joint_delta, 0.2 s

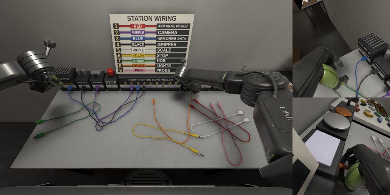R joints 81 26 -108 68 -125 87 -29, 608 -281 857, 29 -1 -96, -6 -100 0, 0, tips 16 36 105, 19 58 109, 6 45 63, -10 43 56, -22 42 50. L joints 98 71 -99 117 -129 98 -44, 477 415 1028, 36 -4 -93, -8 -100 1, 16, tips 15 -25 124, 15 -69 125, 7 -44 74, -10 -40 65, -21 -39 59. Torso joints 449. Base. Head 0 51. Camera 100 1 1411, 62 0 -78, 0 -100 0

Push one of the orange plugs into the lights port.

R500501500502500501501502t500498500i500502500m500500500r500500500l501499501 L500500500500500500500501t500500500i500500500m500500500r500500500l500499499 B500500500
